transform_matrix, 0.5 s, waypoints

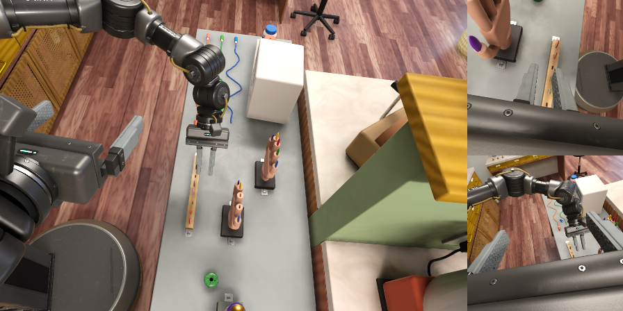R 396 -38 545, 34 86 -37, 93 -35 4, 110. L 575 74 140, -17 -66 -73, -97 26 0, 21. Camera 493 -297 863, 20 48 -85, 97 -21 11
right matrix: 0.096 0.934 0.344 0.396 0.363 -0.355 0.861 -0.038 0.927 0.042 -0.374 0.545; gripper: 0.110
left matrix: -0.189 -0.967 -0.173 0.575 -0.705 0.256 -0.661 0.074 0.683 -0.003 -0.730 0.140; gripper: 0.021

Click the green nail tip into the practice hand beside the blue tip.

right matrix: 0.097 0.934 0.345 0.397 0.363 -0.355 0.861 -0.040 0.927 0.042 -0.373 0.545
left matrix: -0.186 -0.966 -0.178 0.549 -0.703 0.258 -0.663 0.090 0.686 0.001 -0.728 0.051
